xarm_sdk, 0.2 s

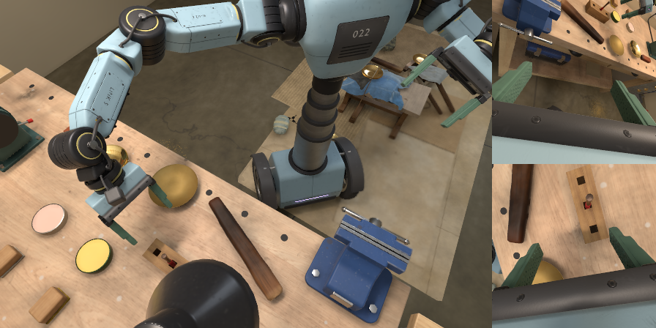R 460 -602 136, 37 30 -88, 66 -75 2, 93. L 382 25 261, 27 -78 -56, -75 -54 39, 110. Camera 731 -418 714, -53 7 -84, 20 98 -4
right.set_servo_cartesian([460.4, -601.8, 136.4, 178.9, -28.3, 41.8])
right.set_gripper_position(718)
left.set_servo_cartesian([382.2, 24.7, 261.5, 145.0, -46.8, -27.1])
left.set_gripper_position(850)

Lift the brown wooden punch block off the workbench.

right.set_servo_cartesian([479.7, -626.2, 121.8, 179.3, -26.0, 43.8])
left.set_servo_cartesian([382.6, 24.8, 261.2, 145.0, -46.7, -27.1])
